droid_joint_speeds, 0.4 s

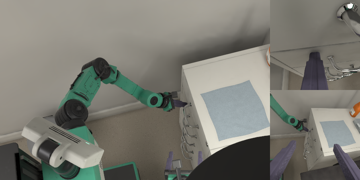R joints 71 52 -38 110 -77 79 -22, 410 -34 1050, 29 71 -64, 95 -27 13, 80. L joints 49 61 -106 76 -38 -17 -48, 524 315 575, 71 -3 -70, -4 -100 0, 0. Torso joints 622. Camera 293 -303 2185, 1 43 -90, 97 -22 -9

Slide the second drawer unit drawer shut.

[0.00, 0.01, 0.01, 0.02, 0.00, 0.00, 0.01, 0.00, 0.19, 0.46, -0.30, 0.75, 0.33, -0.26, -0.38, 0.50, 0.000]
